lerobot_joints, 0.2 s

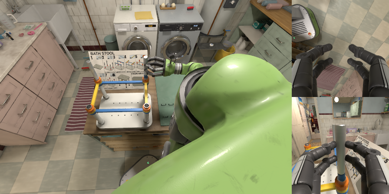R joints 61 -26 82 42 138 -128 54, 460 -372 343, 74 67 0, 67 -74 1, 15, tips 19 -14 145, 18 17 146, -18 17 146, -18 -14 145. L joints 78 -25 88 46 52 -138 -130, 163 585 162, 0 0 -100, 26 97 0, 34, tips 18 25 146, 18 -25 146, -18 -25 147, -18 25 147. Torso joints 805. Base. Head -40 57. Camera 85 -45 799, 41 -35 -84, -65 -76 0
{"right_j1.pos": 60.6, "right_j2.pos": -26.0, "right_j3.pos": 82.2, "right_j4.pos": 42.0, "right_j5.pos": 137.7, "right_j6.pos": -128.5, "right_j7.pos": 54.0, "right_grip.pos": 12, "right_thumb_x.pos": 18.8, "right_thumb_y.pos": -14.3, "right_thumb_z.pos": 145.3, "right_index_x.pos": 18.4, "right_index_y.pos": 16.7, "right_index_z.pos": 145.5, "right_middle_x.pos": -18.4, "right_middle_y.pos": 16.6, "right_middle_z.pos": 146.2, "right_ring_x.pos": -18.4, "right_ring_y.pos": -14.4, "right_ring_z.pos": 145.5, "left_j1.pos": 77.9, "left_j2.pos": -25.3, "left_j3.pos": 87.6, "left_j4.pos": 45.8, "left_j5.pos": 52.4, "left_j6.pos": -138.2, "left_j7.pos": -130.2, "left_grip.pos": 27, "left_thumb_x.pos": 18.2, "left_thumb_y.pos": 25.1, "left_thumb_z.pos": 146.5, "left_index_x.pos": 18.4, "left_index_y.pos": -25.2, "left_index_z.pos": 146.4, "left_middle_x.pos": -18.4, "left_middle_y.pos": -25.0, "left_middle_z.pos": 146.5, "left_ring_x.pos": -18.4, "left_ring_y.pos": 25.0, "left_ring_z.pos": 146.5, "t1.pos": 804.9, "forward.pos": 0.0, "left.pos": 0.0, "turn_left.pos": 0.0, "pan.pos": -40.3, "tilt.pos": 57.0}

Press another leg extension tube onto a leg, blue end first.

{"right_j1.pos": 60.6, "right_j2.pos": -24.9, "right_j3.pos": 79.2, "right_j4.pos": 40.7, "right_j5.pos": 137.1, "right_j6.pos": -128.6, "right_j7.pos": 50.8, "right_grip.pos": 0, "right_thumb_x.pos": 18.8, "right_thumb_y.pos": 2.7, "right_thumb_z.pos": 137.3, "right_index_x.pos": 18.4, "right_index_y.pos": -10.3, "right_index_z.pos": 132.5, "right_middle_x.pos": -18.4, "right_middle_y.pos": -13.5, "right_middle_z.pos": 131.2, "right_ring_x.pos": -18.4, "right_ring_y.pos": 11.5, "right_ring_z.pos": 132.5, "left_j1.pos": 77.9, "left_j2.pos": -25.3, "left_j3.pos": 87.6, "left_j4.pos": 45.8, "left_j5.pos": 52.4, "left_j6.pos": -138.2, "left_j7.pos": -130.2, "left_grip.pos": 27, "left_thumb_x.pos": 18.2, "left_thumb_y.pos": 25.3, "left_thumb_z.pos": 146.5, "left_index_x.pos": 18.4, "left_index_y.pos": -25.5, "left_index_z.pos": 146.5, "left_middle_x.pos": -18.4, "left_middle_y.pos": -24.7, "left_middle_z.pos": 146.6, "left_ring_x.pos": -18.4, "left_ring_y.pos": 24.6, "left_ring_z.pos": 146.6, "t1.pos": 805.0, "forward.pos": -0.1, "left.pos": -0.1, "turn_left.pos": 0.0, "pan.pos": -40.3, "tilt.pos": 57.0}
